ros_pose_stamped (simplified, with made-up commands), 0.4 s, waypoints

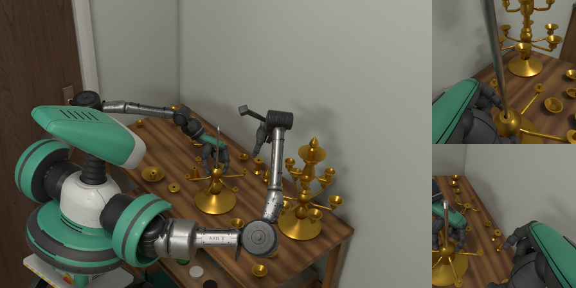R 517 -270 309, -9 24 -97, 92 40 1, 38, tips 15 11 125, 15 83 125, 6 44 74, -10 40 66, -21 39 60. L 510 -129 140, -34 -37 -87, -72 69 -1, 28, tips 15 -15 124, 14 -71 125, 6 -45 62, -10 -43 56, -22 -42 51. Base. Camera -660 -928 1336, 65 45 -61, 59 -81 4
right_pose: {position: {x: 0.5169, y: -0.2705, z: 0.3092}, orientation: {x: -0.543, y: -0.830, z: -0.074, w: 0.104}}
right_gripper: {position: 0.0376}
right_thumb: {thumb_x: 0.0152, thumb_y: 0.0106, thumb_z: 0.1246}
right_index: {index_x: 0.0151, index_y: 0.0829, index_z: 0.1254}
right_middle: {middle_x: 0.0061, middle_y: 0.0435, middle_z: 0.0742}
right_ring: {ring_x: -0.0098, ring_y: 0.0404, ring_z: 0.0664}
right_little: {little_x: -0.0213, little_y: 0.0392, little_z: 0.0597}
left_pose: {position: {x: 0.5099, y: -0.1291, z: 0.1398}, orientation: {x: 0.378, y: -0.889, z: 0.106, w: 0.234}}
left_gripper: {position: 0.0276}
left_thumb: {thumb_x: 0.0150, thumb_y: -0.0154, thumb_z: 0.1242}
left_index: {index_x: 0.0143, index_y: -0.0707, index_z: 0.1253}
left_middle: {middle_x: 0.0061, middle_y: -0.0453, middle_z: 0.0622}
left_ring: {ring_x: -0.0099, ring_y: -0.0429, ring_z: 0.0559}
left_little: {little_x: -0.0217, little_y: -0.0416, little_z: 0.0512}
base: {forward: 0.0000, left: 0.0000, turn_left: 0.000}

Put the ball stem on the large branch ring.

right_pose: {position: {x: 0.5173, y: -0.2705, z: 0.3089}, orientation: {x: -0.543, y: -0.830, z: -0.074, w: 0.105}}
right_gripper: {position: 0.0374}
right_thumb: {thumb_x: 0.0152, thumb_y: 0.0105, thumb_z: 0.1246}
right_index: {index_x: 0.0152, index_y: 0.0829, index_z: 0.1254}
right_middle: {middle_x: 0.0061, middle_y: 0.0435, middle_z: 0.0743}
right_ring: {ring_x: -0.0098, ring_y: 0.0405, ring_z: 0.0664}
right_little: {little_x: -0.0209, little_y: 0.0385, little_z: 0.0596}
left_pose: {position: {x: 0.5100, y: -0.1291, z: 0.1402}, orientation: {x: 0.376, y: -0.889, z: 0.106, w: 0.237}}
left_gripper: {position: 0.0379}
left_thumb: {thumb_x: 0.0149, thumb_y: -0.0088, thumb_z: 0.1243}
left_index: {index_x: 0.0143, index_y: -0.0820, index_z: 0.1253}
left_middle: {middle_x: 0.0061, middle_y: -0.0443, middle_z: 0.0683}
left_ring: {ring_x: -0.0099, ring_y: -0.0419, ring_z: 0.0579}
left_little: {little_x: -0.0217, little_y: -0.0406, little_z: 0.0552}
base: {forward: -0.0001, left: -0.0001, turn_left: 0.000}
